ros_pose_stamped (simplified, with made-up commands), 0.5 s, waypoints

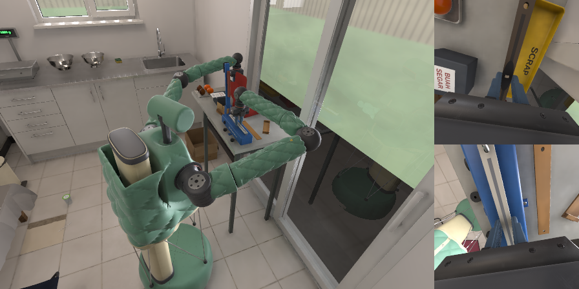R 609 85 82, 0 0 -100, 96 -28 0, 21. L 973 525 117, 0 0 -100, 97 -26 0, 21. Base. Camera -304 -828 885, 50 62 -61, 79 -62 2
right_pose: {position: {x: 0.6089, y: 0.0849, z: 0.0820}, orientation: {x: -0.801, y: -0.599, z: 0.000, w: 0.001}}
right_gripper: {position: 0.0213}
left_pose: {position: {x: 0.9726, y: 0.5246, z: 0.1173}, orientation: {x: -0.794, y: -0.608, z: 0.000, w: 0.000}}
left_gripper: {position: 0.0213}
base: {forward: 0.0000, left: 0.0000, turn_left: 0.000}

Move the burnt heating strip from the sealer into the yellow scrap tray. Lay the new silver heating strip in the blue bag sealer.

right_pose: {position: {x: 0.6092, y: 0.0854, z: 0.0821}, orientation: {x: -0.801, y: -0.599, z: 0.000, w: 0.001}}
right_gripper: {position: 0.0382}
left_pose: {position: {x: 0.9878, y: 0.5227, z: 0.1125}, orientation: {x: -0.796, y: -0.605, z: 0.001, w: 0.000}}
left_gripper: {position: 0.0174}
base: {forward: -0.0001, left: 0.0001, turn_left: 0.000}
